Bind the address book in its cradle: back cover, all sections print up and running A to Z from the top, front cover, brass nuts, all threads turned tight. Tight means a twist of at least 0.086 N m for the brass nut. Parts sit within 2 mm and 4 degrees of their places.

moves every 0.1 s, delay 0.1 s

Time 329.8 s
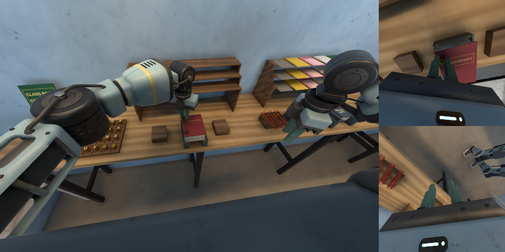C549 R578584316500600500463500407032e636544267 L491607357501600500594499466014e438545300 E492549

L499500499500503500500
L499500499500507500500
hold
hold
hold
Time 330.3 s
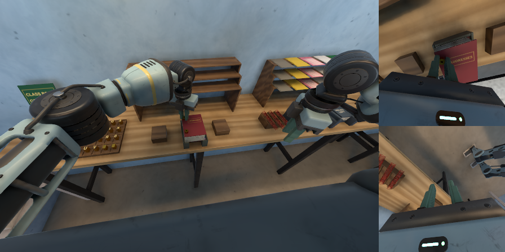C549 R578584315500600500463500407032e635544267 L491607356501600500592499461014e438545300 E492549

L499500499500501500518
hold
L500500499
hold
hold
hold
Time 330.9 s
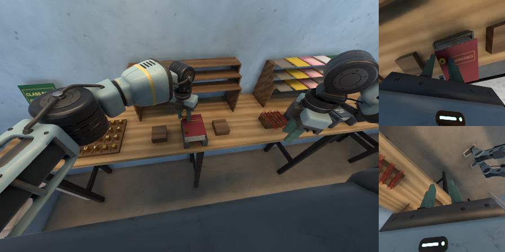C549 R578584316500600500463500407032e636544267 L490607356501600500592499461032e437545300 E492549

hold
L500494500
L499486499
L498474497
L494466493500500500528
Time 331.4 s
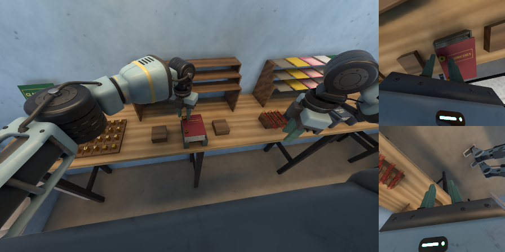C549 R578584315500600500463500407032e635544267 L490603356501600500592499460032e437544300 E492549

L486467482
L479471471
L474475464
L471477461
L471478461
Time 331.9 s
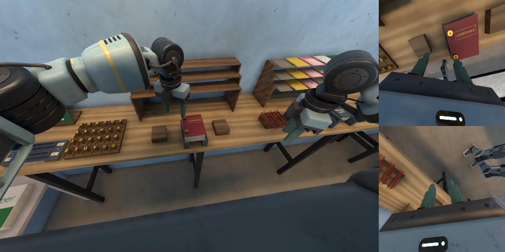C549 R578584316500600500463500407032e636544267 L481587343501600501592500460060e420534298 E492549

L472479461
L474480463
L477482468
L483488477
L489493486
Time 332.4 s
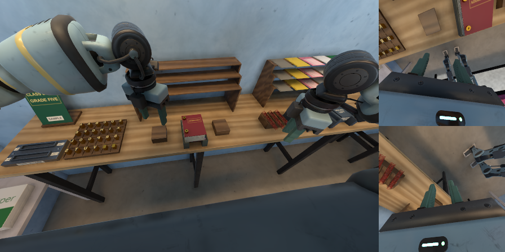C549 R578584316500600500463500407032e636544267 L467576325501600501592499461060e398528290 E492549

L495496493
hold
hold
hold
hold
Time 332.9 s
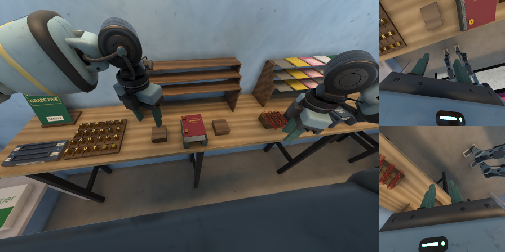C549 R578584316500600500463500407032e636544267 L465574322501600500592499461060e395528288 E492549

hold
hold
hold
hold
hold
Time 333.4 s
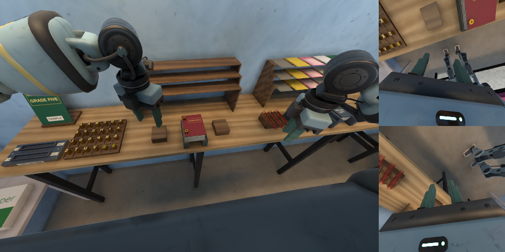C549 R578584316500600500463500407032e636544267 L465575322501600500592499461060e395528288 E492549

done
